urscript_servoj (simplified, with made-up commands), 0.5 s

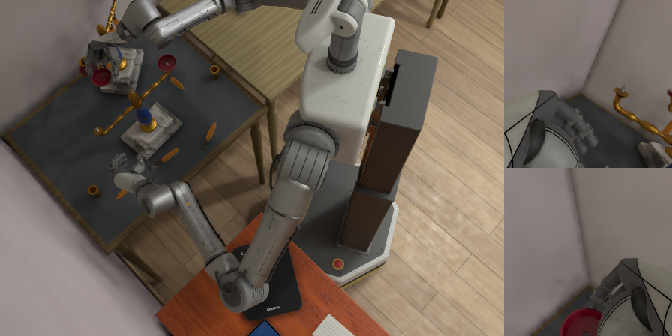R joints 55 27 -45 97 38 -61 84, 742 52 348, 2 67 -74, 100 -4 0, 35, tips 13 15 134, 16 83 135, 7 48 68, -11 47 60. L joints 9 47 -31 114 21 -30 95, 622 223 192, 29 -79 -54, -94 -34 0, 29, tips 15 -28 134, 24 -73 136, 7 -74 136, -11 -75 132. Torso joints 810. Base. Camera -29 705 1702, 17 -34 -92, -95 -31 -7
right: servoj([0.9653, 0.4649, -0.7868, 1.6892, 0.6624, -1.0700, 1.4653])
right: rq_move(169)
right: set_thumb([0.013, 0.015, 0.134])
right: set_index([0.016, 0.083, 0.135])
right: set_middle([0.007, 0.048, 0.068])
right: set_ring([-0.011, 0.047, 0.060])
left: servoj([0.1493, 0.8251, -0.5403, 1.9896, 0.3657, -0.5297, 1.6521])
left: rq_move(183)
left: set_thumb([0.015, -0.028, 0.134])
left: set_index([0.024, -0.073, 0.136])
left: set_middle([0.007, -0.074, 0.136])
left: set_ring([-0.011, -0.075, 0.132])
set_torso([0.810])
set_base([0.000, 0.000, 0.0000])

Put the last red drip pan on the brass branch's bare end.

right: servoj([0.9954, 0.2459, -0.8698, 1.4879, 0.5601, -0.9765, 1.4564])
right: rq_move(207)
right: set_thumb([0.014, 0.027, 0.133])
right: set_index([0.017, 0.072, 0.134])
left: rq_move(184)
set_base([0.000, 0.000, -0.0001])
